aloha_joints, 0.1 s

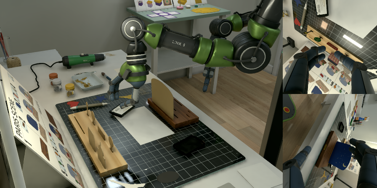R joints -20 -41 121 11 -66 -58, 245 -45 101, 28 79 -55, 6 55 83, 100, tips 0 -59 146, 12 58 147, -12 58 147. L joints -4 10 96 -19 -113 -37, 569 213 150, 43 -10 -90, -69 60 -40, 22, tips 0 20 145, 12 -19 147, -12 -19 146. Torso joints 702. Base. Camera 466 1067 634, 3 -88 -47, -100 -4 0
[-0.062, 0.175, 1.673, -0.330, -1.967, -0.647, 0.17, 0.000, 0.020, 0.145, 0.012, -0.019, 0.147, -0.012, -0.019, 0.146, -0.353, -0.720, 2.119, 0.187, -1.143, -1.018, 0.79, 0.000, -0.059, 0.146, 0.012, 0.058, 0.147, -0.012, 0.058, 0.147, 0.702, 0.000, 0.000, 0.000]

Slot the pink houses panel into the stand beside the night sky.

[0.005, 0.226, 1.591, -0.154, -1.982, -0.257, 0.17, 0.000, 0.020, 0.145, 0.012, -0.019, 0.146, -0.012, -0.019, 0.146, -0.354, -0.720, 2.119, 0.187, -1.143, -1.017, 0.80, 0.000, -0.059, 0.146, 0.012, 0.058, 0.146, -0.012, 0.058, 0.147, 0.702, 0.000, 0.000, 0.000]
